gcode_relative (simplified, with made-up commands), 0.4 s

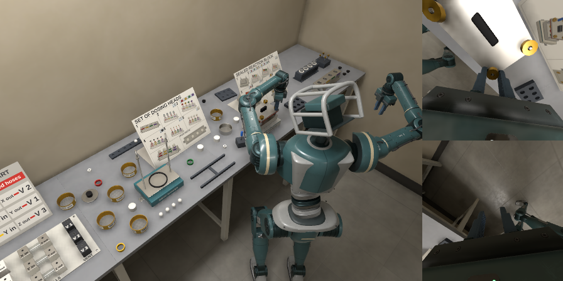R 455 -504 1022, 0 0 -100, -98 -20 0, 33. L 569 44 966, 0 -1 -100, 98 -19 0, 25. Base. Camera -837 471 2094, 71 -2 -71, -2 -100 0

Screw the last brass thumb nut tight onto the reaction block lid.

T2 G91 G1 X-0.3 Y0.0 Z-0.1 A0.4 B-0.3 C-50.7 S16.8
